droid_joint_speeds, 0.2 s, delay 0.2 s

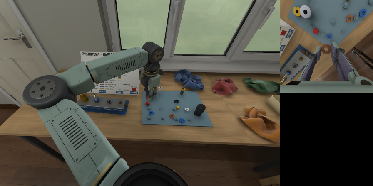R joints -67 104 79 112 73 94 -7, 661 62 890, 0 -1 -100, -65 -76 1, 29. Torso joints 587. Base. Camera 236 18 1320, 70 16 -69, 22 -98 0

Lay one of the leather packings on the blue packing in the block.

[-0.33, -0.08, -0.03, -0.28, 0.12, 0.16, 1.08, 0.84, 0.000, 0.000, 0.000, 0.00]
